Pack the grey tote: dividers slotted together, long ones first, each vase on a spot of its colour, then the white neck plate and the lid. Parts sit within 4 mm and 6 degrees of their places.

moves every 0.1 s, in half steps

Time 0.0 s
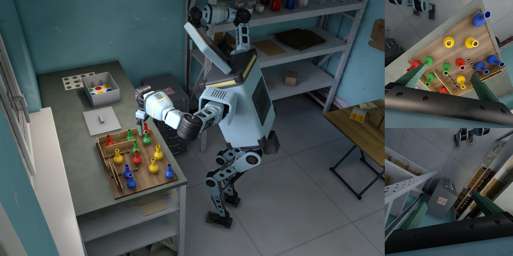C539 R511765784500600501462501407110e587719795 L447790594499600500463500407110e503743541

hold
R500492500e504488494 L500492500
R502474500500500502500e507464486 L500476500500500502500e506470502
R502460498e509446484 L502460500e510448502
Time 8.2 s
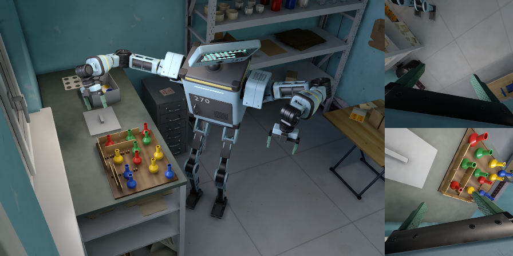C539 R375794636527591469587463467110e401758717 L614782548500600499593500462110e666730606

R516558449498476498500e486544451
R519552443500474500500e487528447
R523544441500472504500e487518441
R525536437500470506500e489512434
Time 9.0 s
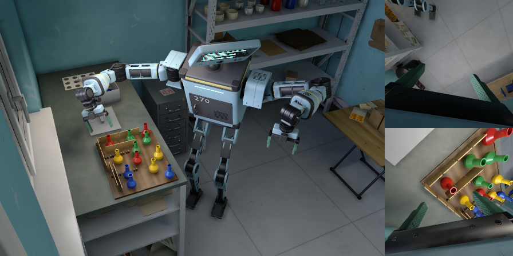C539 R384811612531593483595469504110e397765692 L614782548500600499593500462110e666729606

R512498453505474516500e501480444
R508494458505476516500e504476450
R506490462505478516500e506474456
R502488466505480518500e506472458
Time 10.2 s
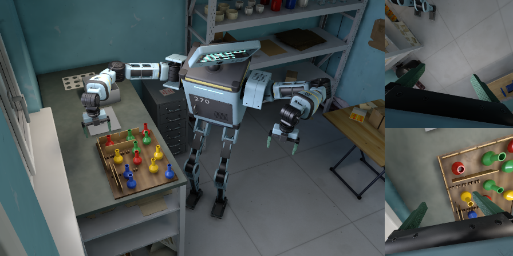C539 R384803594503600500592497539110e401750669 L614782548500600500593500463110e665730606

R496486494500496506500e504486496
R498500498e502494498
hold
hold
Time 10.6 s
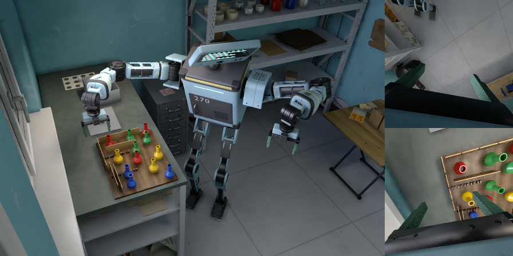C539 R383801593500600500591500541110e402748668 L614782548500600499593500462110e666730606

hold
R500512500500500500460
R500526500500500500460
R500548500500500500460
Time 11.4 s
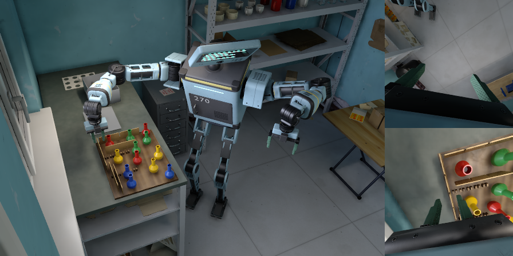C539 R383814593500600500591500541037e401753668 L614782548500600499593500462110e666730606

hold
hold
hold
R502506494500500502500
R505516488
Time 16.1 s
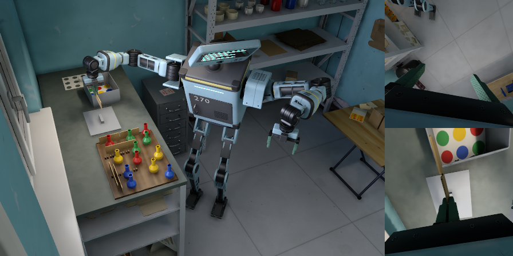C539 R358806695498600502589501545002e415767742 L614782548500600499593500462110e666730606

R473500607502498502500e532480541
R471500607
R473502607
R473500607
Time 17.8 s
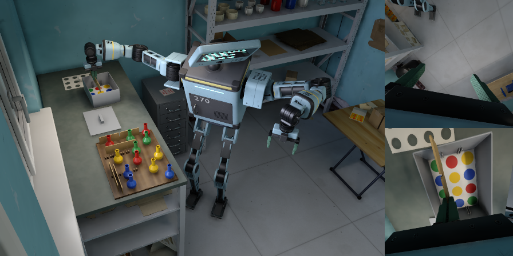C539 R346809742498600505588499548002e423764751 L614782548500600499593500462110e666730606

R502516496500500500500
R502516498496500500500
R502526500496500498500
R500536500496500498500
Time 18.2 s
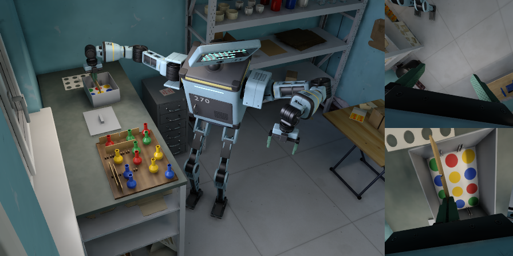C539 R347814742499600504588499548002e423765752 L614782548500600499593500462110e666730606

R498540500496500498500
R498540500
R500536500e500520498
R500532500e500520498
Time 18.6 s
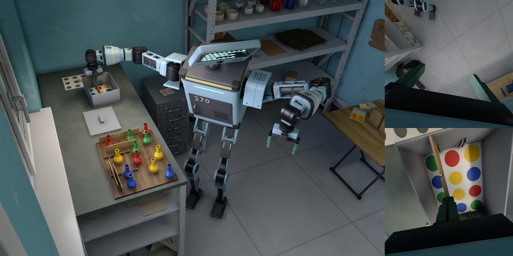C539 R346822742500600502588499548002e423768751 L614782548500600499593500462110e666730606

R500536500e498512498
R500542500
R500542500
R500538500
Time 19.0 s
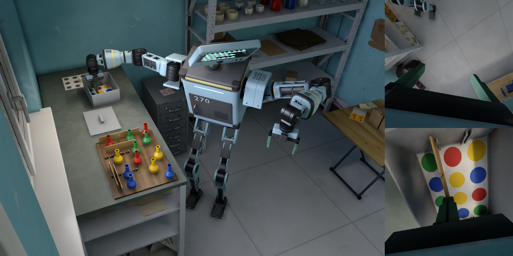C539 R346830742500600502588499548002e423770751 L614782548500600499593500462110e666730606

R500526500
R500516500
R500508500
R500504500500500500500
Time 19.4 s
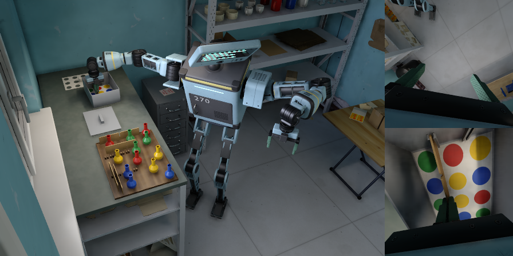C539 R346835742500600502588499548003e423772750 L614782548500600499593500462110e666730606

hold
hold
R500504500500500500512
hold
hold
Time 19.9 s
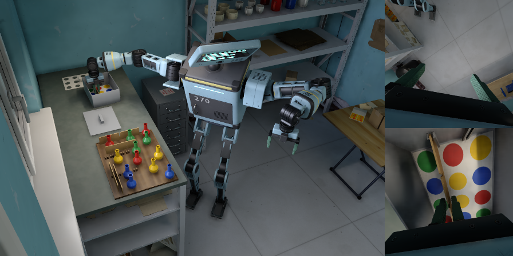C539 R346835742500600502588500548014e423772750 L614782548500600499593500462110e666730606

hold
R500492500
R500480500
R502462496500498500500
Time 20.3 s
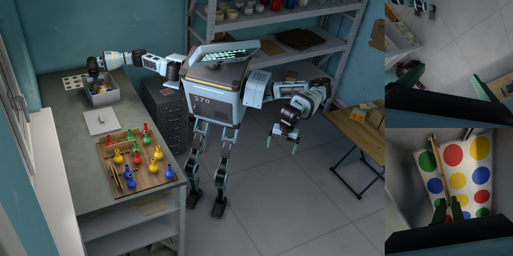C539 R346833742500600502588500548014e423771750 L614782548500600499593500462110e666730606

R507440486500494500500
R518432465500486500500
R531440440500478500500e513494513
R540456422500470500500
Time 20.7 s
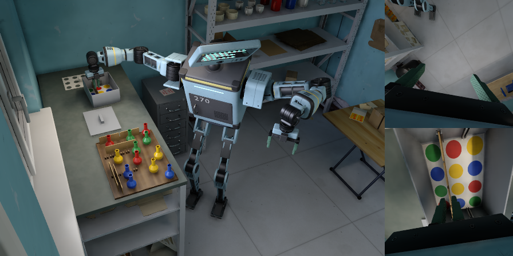C539 R350820734499600502583500556014e425768753 L614782548500600499593500462110e666730606

R544470412500466500500
R546482408500464498500
R546490406500464498500
R546494408500464500500e492504492
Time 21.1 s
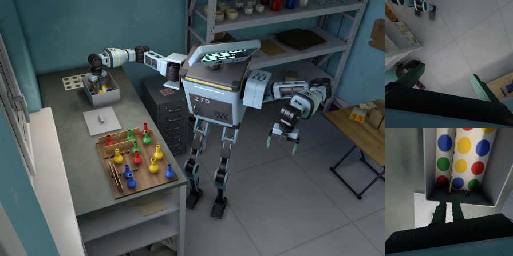C539 R359816717499600502568499573014e426767754 L614782548500600499593500462110e666730606

R548498408500464500500e487504489
R546500408498464498500e483498485
R546500408498464498500e477500477
R546500408500464500500
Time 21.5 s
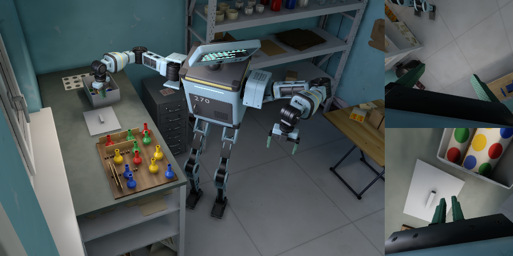C539 R370815695499600501542499591014e422767751 L614782548500600500593500462110e665730606

R546498408500464500500
R546498408500466500500
R546500408500466500500
R546500408498464498500
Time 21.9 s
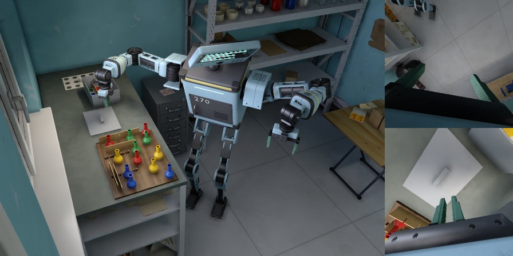C539 R380815674498600501517499599014e415765743 L614782548500600499593500462110e666730606

R546500408498464498500
R546500408500464500500
R546500410500464500500
R546500408500466500500
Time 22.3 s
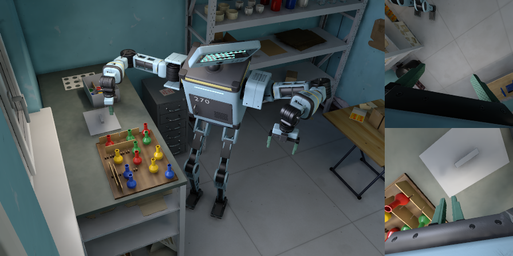C539 R390815654498600501490499599014e407762729 L614782548500600499593500462110e665730606

R546500408500466500500
R544504412498466500500
R540506420498468500500e477488427
R531508438500476500500e483488439
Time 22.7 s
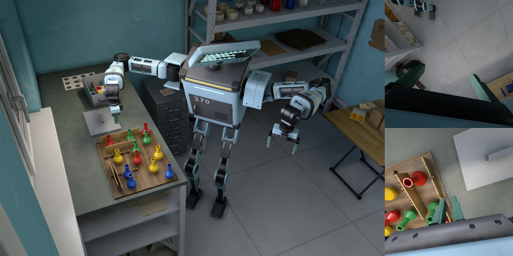C539 R400816635498600500465499594014e400760713 L614782548500600500593500462110e665730606

R520512459500486500500e488488461
R509512482500492500500e497498480
R502504494
R500502500
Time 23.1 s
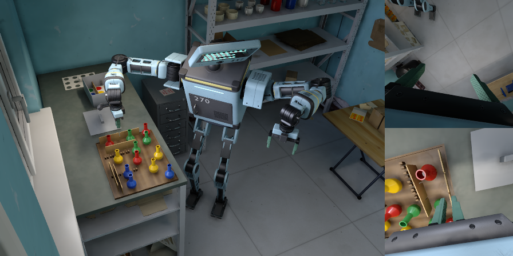C539 R403818630498600500458499591014e399759707 L614782548500600500593500462110e666730606

hold
hold
R500512500500502498500
R500526502
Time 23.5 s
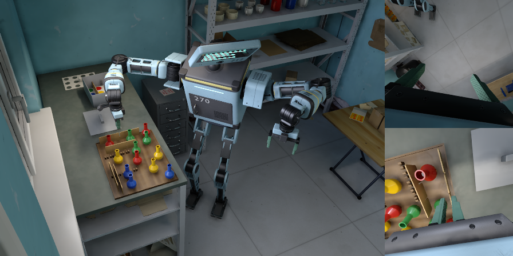C539 R403820630499600500459500591014e399759706 L614782548500600499593500462110e666730606

R500540502
R502550500
R502550500
R500542500498500500500
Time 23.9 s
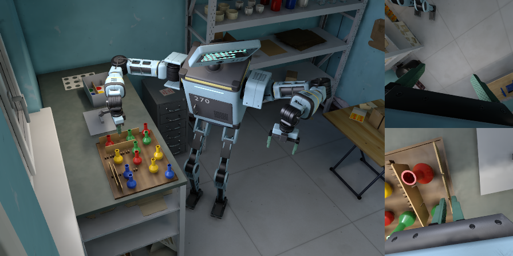C539 R403830630499600500459500591014e399761706 L614782548500600499593500462110e666730606

R500534500
R500526500
R500514500
R500506500
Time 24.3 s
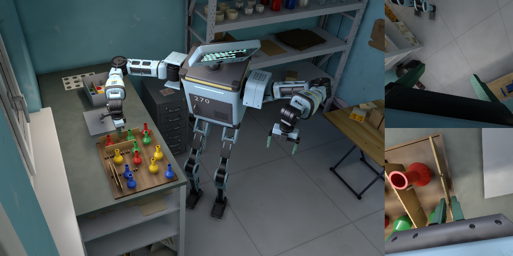C539 R403835630499600499459500591014e398762705 L614782548500600499593500462110e666730606

hold
hold
R500500500500500500486
hold
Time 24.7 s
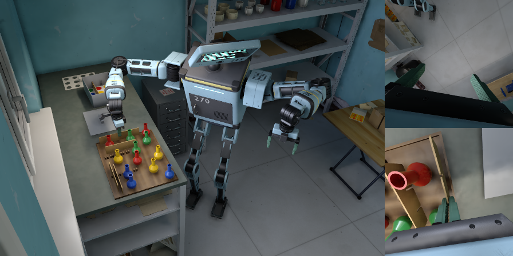C539 R403835630499600499459500591003e398762705 L614782548500600499593500462110e666730606

hold
hold
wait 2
R500486500
R498470500
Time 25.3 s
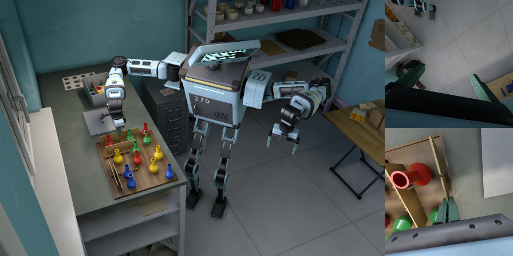C539 R403833630499600499459500591002e399762705 L614782548500600499593500462110e666730606

R498444506500502500500
R495422516500506500500
R488414537500512500500
R481418557500520500500
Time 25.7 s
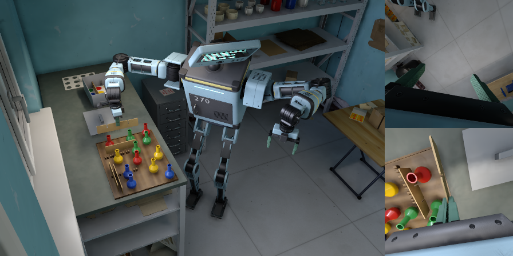C539 R401817635499600499465500594002e400760711 L614782548500600499593500462110e666730606

R474432575500528500500
R468448590502532500500
R465466598502534500500e534520581
R465480600500536500500e540526580
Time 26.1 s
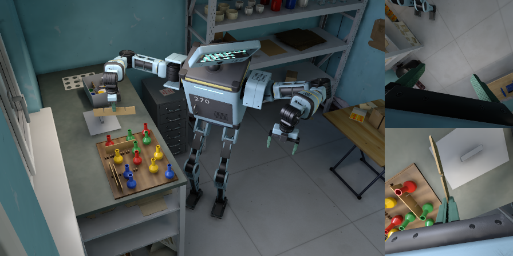C539 R394806655499600500489500599002e406762728 L614783548500600500593500462110e666730606

R465490602500536500500e544526578
R463494602502536502500e547520572
R463500602502536502500e549510564
R463502602502538502500e553488566
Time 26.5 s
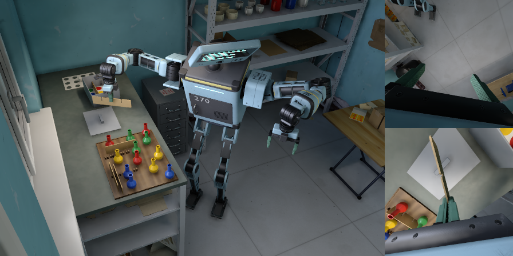C539 R387805674498600500513500599002e416767744 L614782548500600499593500462110e666730606

R463500602502538502500e553478560
R463500602500536502500e548484548
R463500602500536500500e548478544
R463500602500536500500
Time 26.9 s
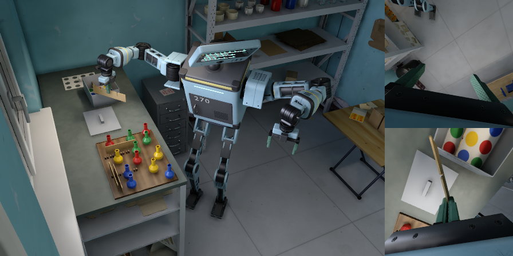C539 R378805697497600501540500592002e428762756 L614782548500600499593500462110e666730606

R463500600502536502500
R463500602502538502500
R465502602502538502500
R465502602502536502500e523502515
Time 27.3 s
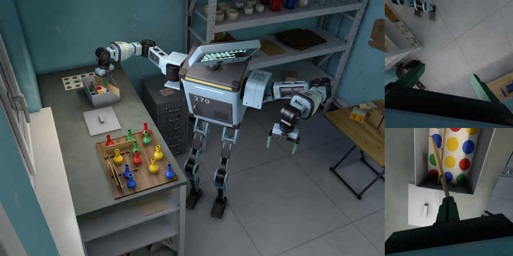C539 R370805722497600503567500574002e435760761 L614782548500600499593500462110e666730606

R463500600502536502500
R463502600500536500500
R466504594502534500500
R472506581502530502500
